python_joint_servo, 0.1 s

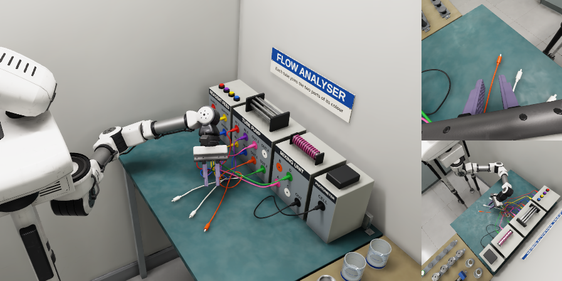R joints -59 78 71 103 55 95 65, 665 -48 106, -30 -64 -71, -90 43 0, 26. Torso joints 573. Base. Camera 150 -954 1028, 40 71 -58, 87 -49 0
arm.servo_j([-1.028, 1.362, 1.238, 1.793, 0.959, 1.651, 1.133])
arm.gripper.move(0.026)
torso.move(0.573)
base.move(0.000, 0.000, 0.000)

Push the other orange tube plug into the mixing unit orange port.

arm.servo_j([-0.889, 1.347, 1.279, 1.747, 0.951, 1.752, 1.288])
